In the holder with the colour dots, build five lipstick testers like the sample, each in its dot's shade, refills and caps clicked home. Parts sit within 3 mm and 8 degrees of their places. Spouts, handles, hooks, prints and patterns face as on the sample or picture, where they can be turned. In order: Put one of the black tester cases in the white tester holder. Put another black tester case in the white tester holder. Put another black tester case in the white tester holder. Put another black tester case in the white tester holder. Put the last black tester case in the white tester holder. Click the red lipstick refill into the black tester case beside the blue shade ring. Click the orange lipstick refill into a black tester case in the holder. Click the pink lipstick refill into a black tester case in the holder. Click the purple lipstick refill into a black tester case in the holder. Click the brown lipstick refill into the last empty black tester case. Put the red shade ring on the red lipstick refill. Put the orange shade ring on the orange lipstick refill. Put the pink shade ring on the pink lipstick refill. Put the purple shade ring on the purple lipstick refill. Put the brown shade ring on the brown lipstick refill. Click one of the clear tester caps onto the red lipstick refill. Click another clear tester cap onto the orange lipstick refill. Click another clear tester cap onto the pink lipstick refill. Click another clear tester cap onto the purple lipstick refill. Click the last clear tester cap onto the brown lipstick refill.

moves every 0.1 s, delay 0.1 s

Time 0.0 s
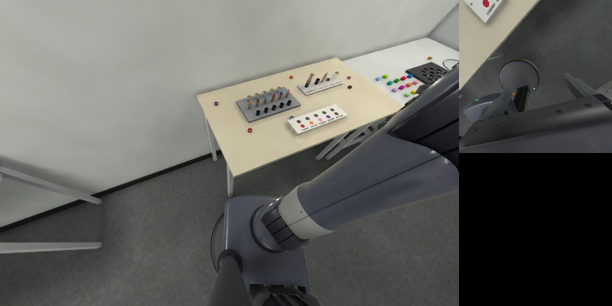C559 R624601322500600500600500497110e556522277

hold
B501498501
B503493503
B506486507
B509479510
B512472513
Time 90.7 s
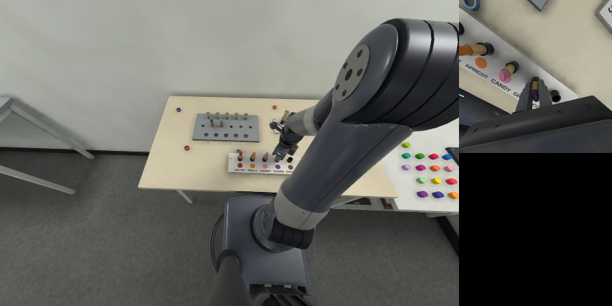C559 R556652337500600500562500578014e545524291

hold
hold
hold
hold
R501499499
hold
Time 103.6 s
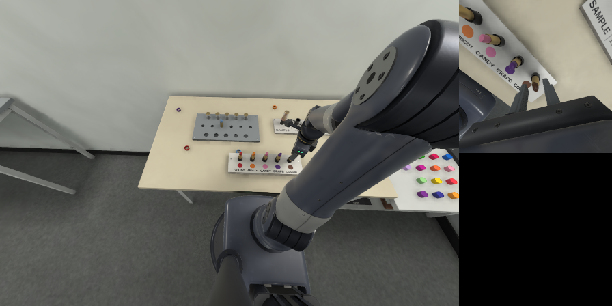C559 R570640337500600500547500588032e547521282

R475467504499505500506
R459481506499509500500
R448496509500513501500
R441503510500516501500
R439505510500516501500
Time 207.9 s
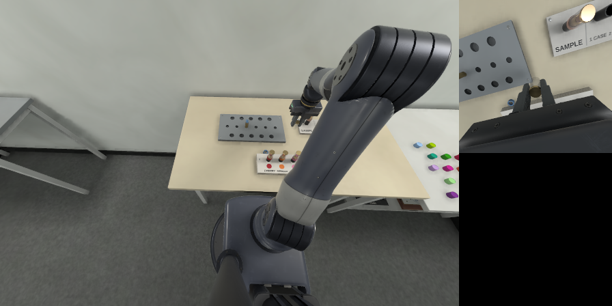C559 R582636367499600500600501497022e555528301

R535491450
R535491450
R532494454
R528498460
R519504473
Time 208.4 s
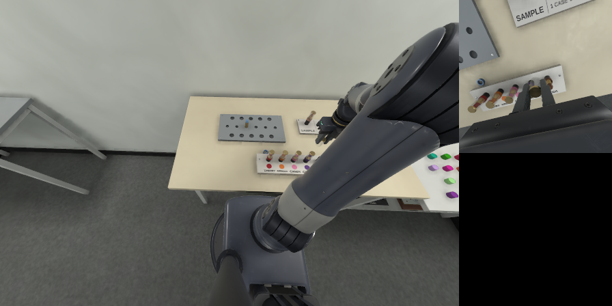C559 R600632341499600501600501497022e557524287

R511508486
R504506495
R501502499
hold
hold
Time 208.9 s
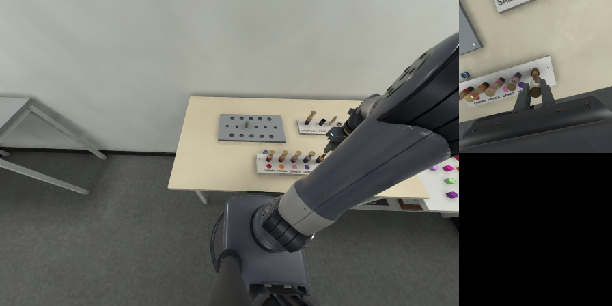C559 R604635335500600500600500497022e559524286

hold
hold
hold
R500500501
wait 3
R499504500
R499509500
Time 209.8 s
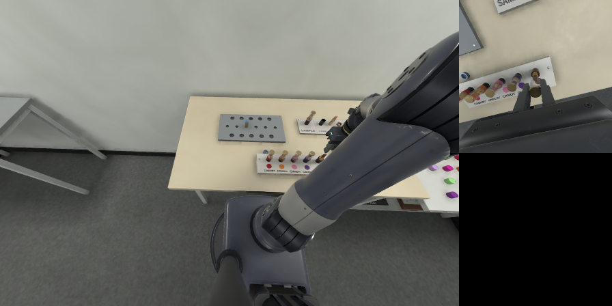C559 R604635336500600500600500497022e559524287

R500513500
R500515499
R500516499
R500516500
R500515500
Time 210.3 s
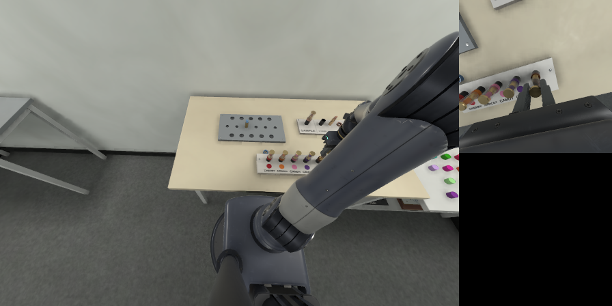C559 R604642336500600500600500497022e562526290

R500514500
R500512499
R500514499
hold
hold
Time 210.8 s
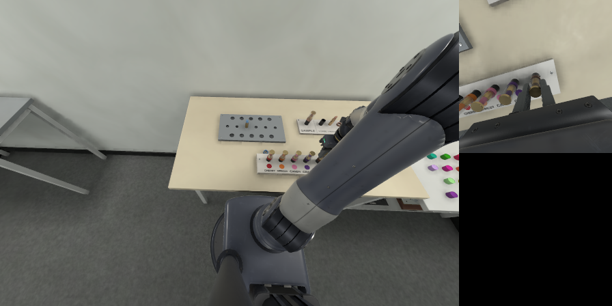C559 R605646336500600501600500497022e565527293

R500505499
R500497499
R500495499
hold
hold
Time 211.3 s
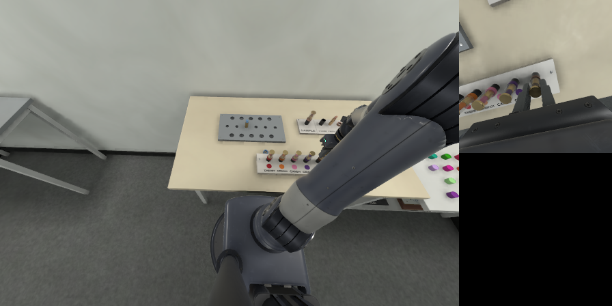C559 R604645336500600500600500497022e563527292

hold
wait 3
R500502500
R500504500
R499504500
R499501500500500500515
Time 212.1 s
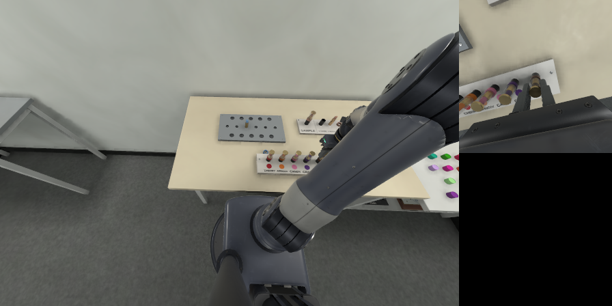C559 R604646336500600500600500497022e564527292

hold
hold
hold
hold
hold
R500493499
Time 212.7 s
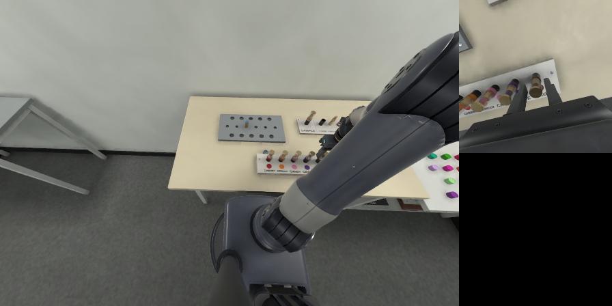C559 R604646336500600500600500497037e564527292

R500483499500500500533
R500467500
R500454500
R500449499
R500452499
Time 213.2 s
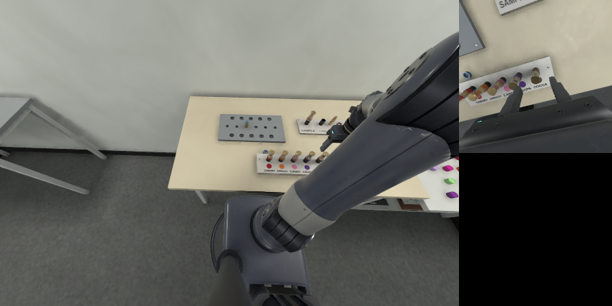C559 R604630336500600500600500497063e558524286

R500464500
R500477500
R500490500
R500497500
hold
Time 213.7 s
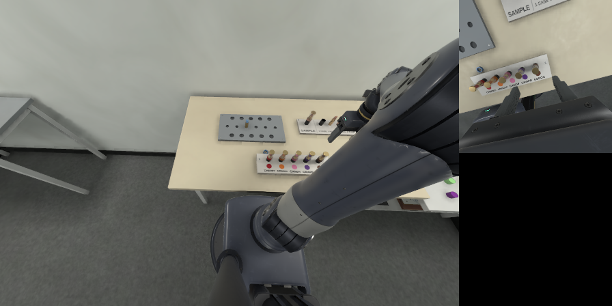C559 R604616336500600500600500497070e552521279

hold
hold
hold
hold
hold
